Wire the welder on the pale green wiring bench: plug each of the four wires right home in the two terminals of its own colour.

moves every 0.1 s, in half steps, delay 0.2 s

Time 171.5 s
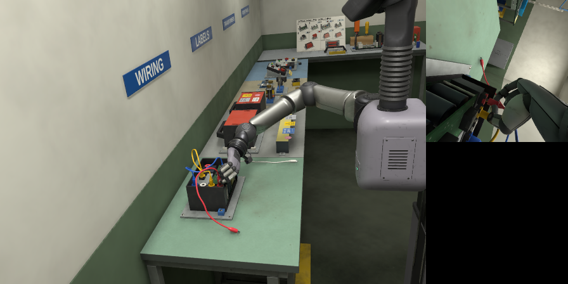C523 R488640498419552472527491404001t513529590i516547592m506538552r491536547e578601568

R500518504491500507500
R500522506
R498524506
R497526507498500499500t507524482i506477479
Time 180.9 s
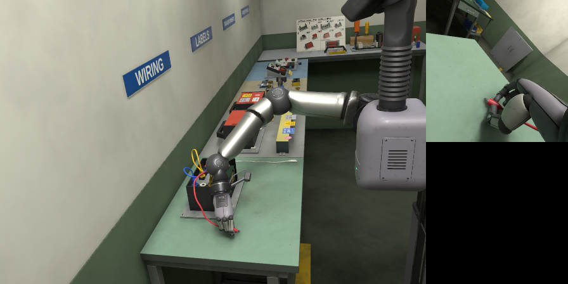C523 R496666466511599495493496400002t514528590i515546592m506537555r491535549e544591531

Rt501508496i502493495m500501499r500501499
Ri502492495r500501499
Rt501509496
hold
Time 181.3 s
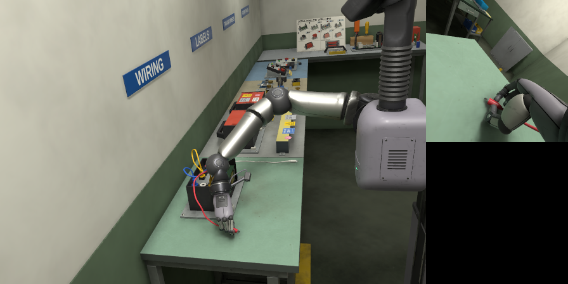C523 R496666466511599495493496400002t515527590i517547592m506538553r491536547e544591531

Rt501509495
Rt501510495i500491494
hold
Rt502510495
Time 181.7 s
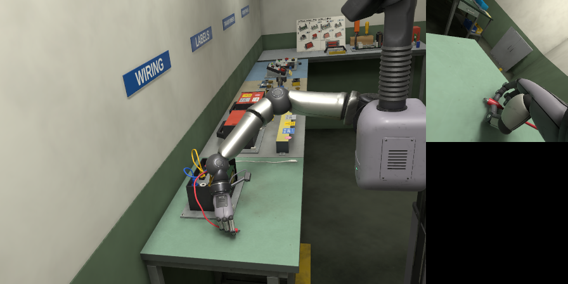C523 R496666466511599495493496400002t514528590i518547592m506538553r491536547e544591531

hold
hold
hold
hold
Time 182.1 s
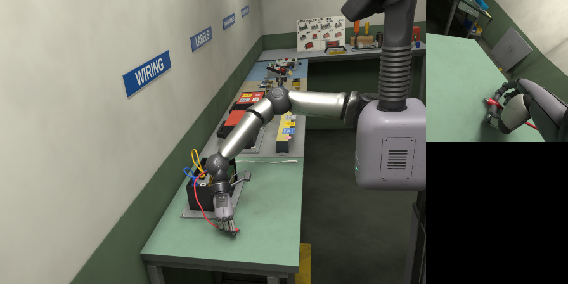C523 R496666466511599495493496400002t515527590i518547592m506538553r491536547e544591531

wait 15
Rt503510495
hold
hold
hold
hold
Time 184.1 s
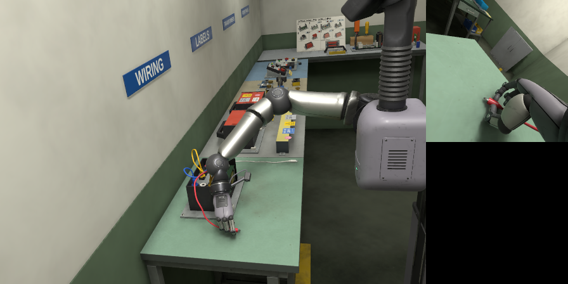C523 R496666466511599495493496400002t516527590i518547592m506538553r491536547e544591531

hold
hold
hold
hold
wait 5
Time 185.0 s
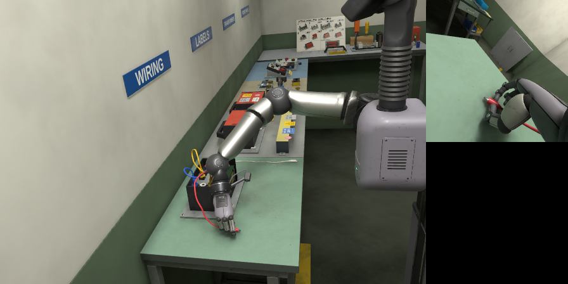C523 R496666466511599495493496400003t516527590i518547592m506538553r491536547e544591531

hold
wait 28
R507488498t503512494i500489493
R515476500t503516491i501485490
R525456503500500504500i502485489
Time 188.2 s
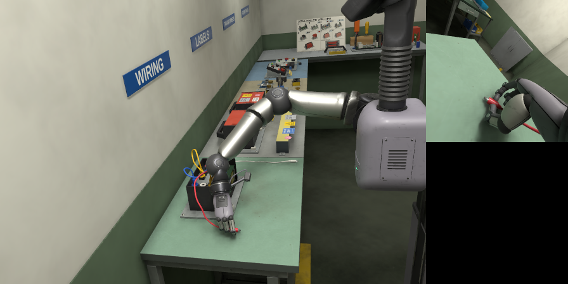C523 R496666466511599495493496400002t516527590i518547592m506538553r491536547e544591531

R532440511501500509500t502518491i503484490
R533422530503498525500i503485490
R530414549505498541500
R524412565507498554500t502518489i504483488
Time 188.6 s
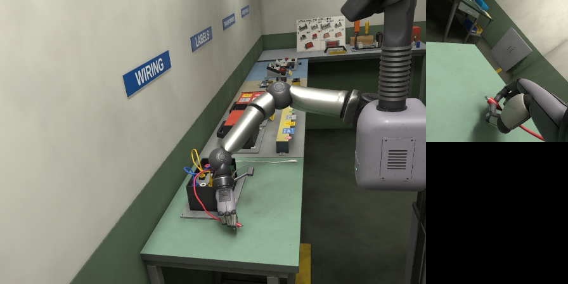C523 R499659467507600495493496400002t517528590i515546592m506538553r491536547e548583536

R520412575507498563500t503520487i505481485
R517416578508496568500t503523485i505479483
R513418581507496569500t503524482i506478480
R512424589505492569500t502525482i506477480
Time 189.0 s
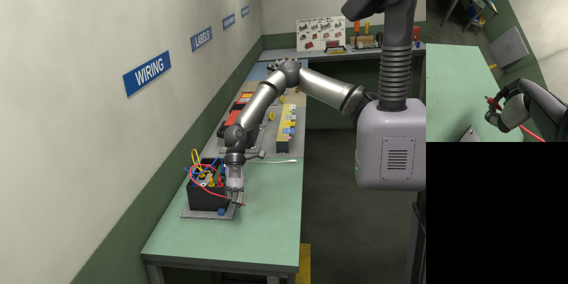C523 R502645478477597499495498400001t517528591i515546592m506538553r491536547e562569548

R512434601504488566500
R511450620501484563500
R507468634500478560500
R498480646497474557500
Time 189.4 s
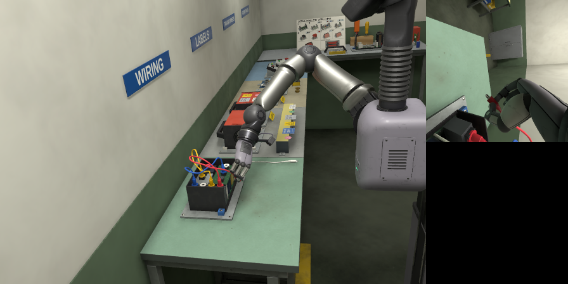C523 R503632493442582499501499400000t518529591i515546592m506538553r491536547e581569562

R485490651497468552500
R459498647495460545500
R433502631493454538500
R405508598492454531500
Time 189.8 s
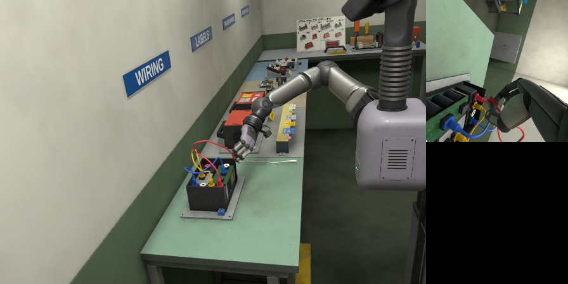C523 R501628516421560487516500401000t518529591i515546592m506538553r491536547e597591574

R392514567492460527500
R400524536492470520500
R420534518494480515500
R450536506496488509500
